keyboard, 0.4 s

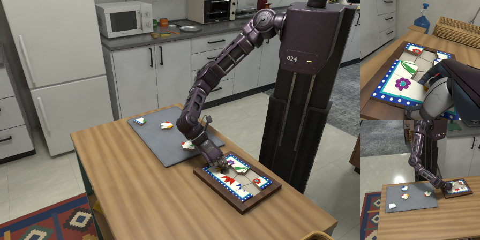R 146 651 801, 42 88 21, 46 -1 -89, 28, tips 13 11 104, 13 65 105, 6 37 53, -9 36 47, -18 35 43. Base. Camera 683, -1 50 87, 100 2 0

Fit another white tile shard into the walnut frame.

> r4 w1 z8 thumb 0 -9 0 index 0 9 0
